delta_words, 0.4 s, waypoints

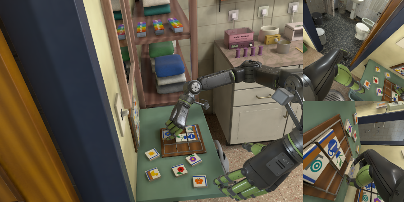R -10 693 803, -68 73 0, 0 0 -100, 28, tips 15 16 124, 15 74 125, 7 45 63, -10 42 56, -22 42 50. L 139 453 395, -37 66 65, 69 -27 67, 96, tips 15 12 123, 21 -106 124, 4 -106 125, -13 -107 122, -28 -104 102. Base. Camera 738, -7 54 84, 99 12 0

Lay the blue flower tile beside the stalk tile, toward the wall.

R right 3 down 9 near 2 ccw 2 close 16t500511498i501490498m500500500r500500500l500500501 L right 0 tipaway 0 B500500500
